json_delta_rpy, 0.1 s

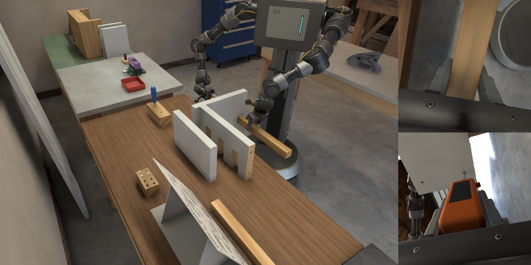R 340 -307 30, 55 84 0, 0 0 -100, 42. L 514 -38 32, -16 -29 -94, -84 54 -2, 38. Base. Camera 1802 257 937, -73 -35 -59, -43 90 -1

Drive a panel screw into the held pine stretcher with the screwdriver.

{"right": {"position": {"x": 1.0, "y": 1.8, "z": 0.1}, "grip": 0.29}, "left": {"position": {"x": -0.5, "y": -2.4, "z": 0.1}, "grip": 0.25}}
